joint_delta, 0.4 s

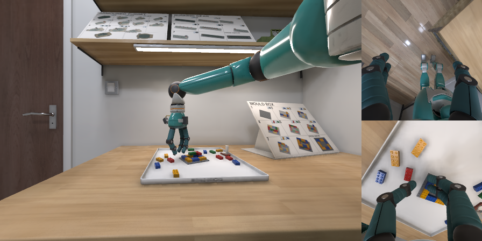R joints 110 93 -89 100 101 -79 114, 501 -403 45, 0 -2 -100, 10 -100 2, 21, tips 0 -20 145, 12 18 147, -12 19 147. L joints 138 69 -84 103 -63 95 -26, 470 156 219, 0 0 -100, 0 -100 0, 126, tips 0 75 145, 12 -74 147, -12 -74 147. Torso joints 384. Base. Head -46 0. Camera 158 -65 161, 70 -72 0, -72 -70 0

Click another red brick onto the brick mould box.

R497460506496499502722501t500501501i500500500m500500500 B500500500 E501500
